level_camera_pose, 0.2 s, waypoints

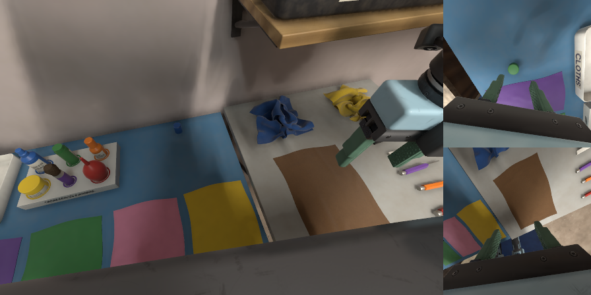R 222 245 148, 0 100 2, 100 0 -1, 70. L -635 416 -85, 1 100 -1, 27 1 96, 54. Base. Head -8 56. Camera 478, 0 83 56, 100 0 0
R555561287500600502600500499070 L341604229501600499527501596054 B500500500 E500500

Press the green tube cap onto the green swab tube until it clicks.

L340608227500600499525501597054
